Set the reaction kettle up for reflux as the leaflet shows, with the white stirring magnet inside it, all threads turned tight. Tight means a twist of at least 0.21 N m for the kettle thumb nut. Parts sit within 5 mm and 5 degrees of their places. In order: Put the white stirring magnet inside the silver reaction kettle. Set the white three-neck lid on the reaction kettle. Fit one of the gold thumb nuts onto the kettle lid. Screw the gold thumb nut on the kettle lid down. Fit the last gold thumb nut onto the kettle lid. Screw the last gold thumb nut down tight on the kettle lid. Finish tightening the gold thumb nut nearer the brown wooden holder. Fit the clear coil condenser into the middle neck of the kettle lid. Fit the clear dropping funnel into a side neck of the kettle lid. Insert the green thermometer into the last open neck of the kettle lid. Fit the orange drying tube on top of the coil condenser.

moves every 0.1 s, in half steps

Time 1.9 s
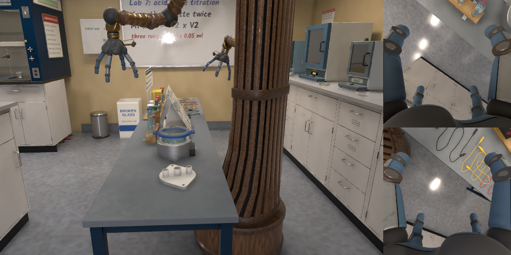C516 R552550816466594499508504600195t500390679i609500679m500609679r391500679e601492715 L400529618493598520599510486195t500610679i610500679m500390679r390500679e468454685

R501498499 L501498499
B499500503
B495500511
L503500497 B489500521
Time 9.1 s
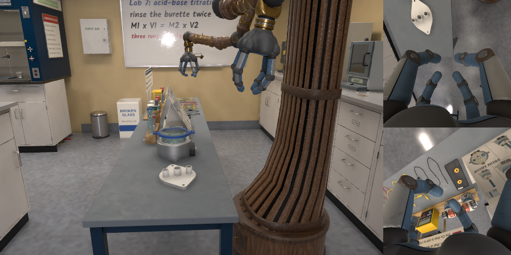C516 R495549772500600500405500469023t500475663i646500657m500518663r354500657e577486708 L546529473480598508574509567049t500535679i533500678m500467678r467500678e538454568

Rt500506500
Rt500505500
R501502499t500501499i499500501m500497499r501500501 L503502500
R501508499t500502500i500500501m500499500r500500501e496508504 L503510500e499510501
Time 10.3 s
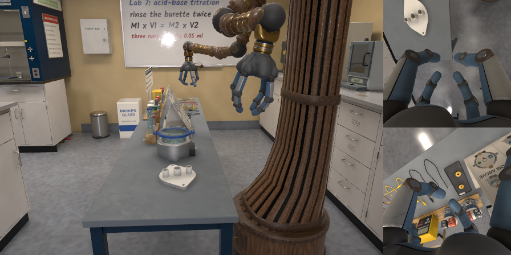C516 R495568772500600500405500469016t500482663i644500659m500518663r356500659e577501708 L546547473480598508574509567050t500535679i534500679m500466679r466500679e538470568

R501538499e497538503 L503538500e499538501
R503540500e496538501 L503540500e499540501
R503536500e496538501 L501538499e500540500
R501534499e496538501 L501536499e499538501
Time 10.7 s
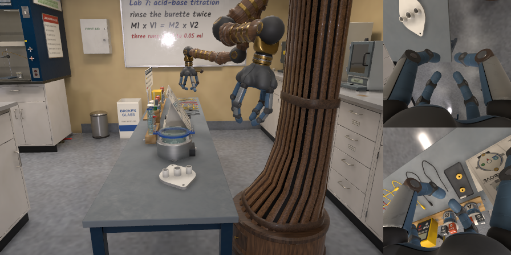C516 R495576773500600500405500469016t500482663i644500659m500518663r356500659e578510708 L546556473480598508574509567050t500535679i534500679m500466679r466500679e538478568

R501538499e496538501 L503540500e499538501
R501538499e496538501 L503540500e500538500
R503536500e496538501 L501538499e500538500
R503534500e496538501 L501536499e499538499
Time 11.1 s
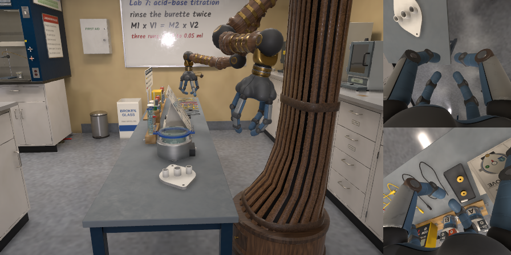C516 R495585772500600500405500469016t500482663i644500659m500518663r356500659e577518708 L546565473480598508574509567050t500535679i534500679m500466679r466500679e538487568

R501538499e497540503 L504540499e500540500
R501538499e497540503 L504538499e499540501
R503540500e496540501 L503540500e499540501
R503540500e496540501 L500542500e499540501
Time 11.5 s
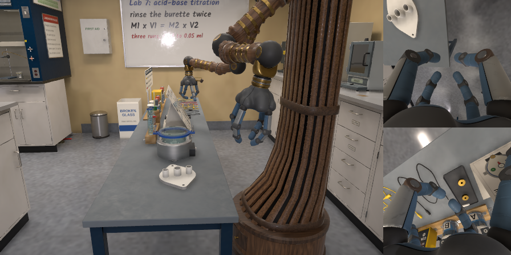C516 R495594772500600500405500469016t500482663i644500659m500518663r356500659e577527708 L546574473480598508574509567050t500535679i534500679m500466679r466500679e538496568

R501540499e496540501 L501542499e500542500
R501538499e496540501 L501540499e500540500
R501538499e496540501 L503538500e499540501
R503538500e497540503 L503540500e499540501
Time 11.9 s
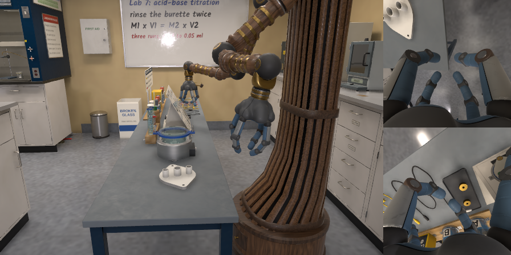C516 R495603772500600500405500469016t500482663i644500659m500518663r356500659e577536708 L546583473480598508574509567050t500535679i534500679m500466679r466500679e538505568

R503538500e497540503 L503540500e500540500
R501540499e496540501 L501540499e500540500
R501538499e496540501 L501540499e500540500
R501536499e496540501 L501540499e500540500
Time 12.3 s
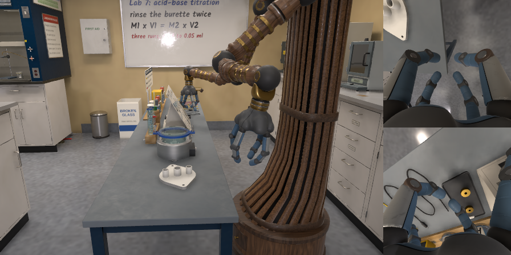C516 R495612772500600500405500469016t500482663i644500659m500518663r356500659e577546709 L546592473480598508574509567050t500535679i534500679m500466679r466500679e538514568

R503534500e496540501 L503536500e499538501
R503528500e496540501 L503528500e497536500
R503520500e497530503 L501520499e497526500
R501510499e497514503 L501512499e499514499
